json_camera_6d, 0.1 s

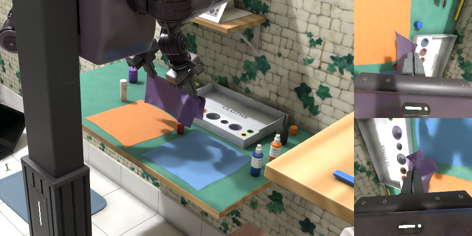R 48 -83 1575, 29 63 72, -65 68 -34, 2. L -85 -152 1690, 29 63 72, 65 -68 34, 2. Base. Camera 852, 5 -88 -48
{"right": {"position": [0.048, -0.083, 1.575], "rotation": [0.705, 0.371, -0.604, -0.648, 0.683, -0.336], "gripper": 0.002}, "left": {"position": [-0.085, -0.152, 1.690], "rotation": [-0.703, -0.368, 0.609, 0.650, -0.680, 0.339], "gripper": 0.002}, "base": [0.000, 0.000, 0.000]}

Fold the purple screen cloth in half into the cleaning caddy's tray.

{"right": {"position": [0.083, -0.086, 1.583], "rotation": [0.703, 0.371, -0.607, -0.637, 0.708, -0.305], "gripper": 0.001}, "left": {"position": [-0.051, -0.155, 1.698], "rotation": [-0.702, -0.368, 0.609, 0.638, -0.706, 0.309], "gripper": 0.001}, "base": [0.000, 0.000, 0.000]}
